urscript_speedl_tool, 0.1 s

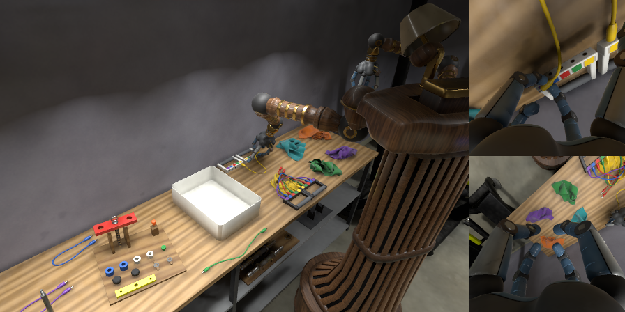R 782 645 1763, 0 100 0, -79 0 62, 44, tips 0 -32 178, 31 0 179, 0 31 178, -32 0 179. L 219 1131 1803, -31 94 18, -51 -1 -86, 163, tips 0 148 155, 12 0 176, 0 -34 132, -18 1 179. Base. Camera 1170, 3 54 84, 100 -5 0

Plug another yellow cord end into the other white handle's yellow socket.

speedl(in_tool([0.000, 0.000, 0.000, 0.00, 0.00, 0.00]), a=5) # right
rq_move(198) # right
set_thumb([0.000, 0.000, 0.000]) # right
set_index([0.000, 0.000, 0.000]) # right
set_middle([0.000, 0.000, 0.000]) # right
set_ring([0.000, 0.000, 0.000]) # right
speedl(in_tool([-0.018, -0.002, -0.020, 0.00, 0.00, 0.00]), a=5) # left
rq_move(42) # left
set_thumb([0.000, 0.000, 0.000]) # left
set_index([0.000, 0.000, 0.000]) # left
set_middle([0.000, 0.000, 0.000]) # left
set_ring([0.000, 0.000, 0.000]) # left
set_base([0.000, 0.000, 0.00])
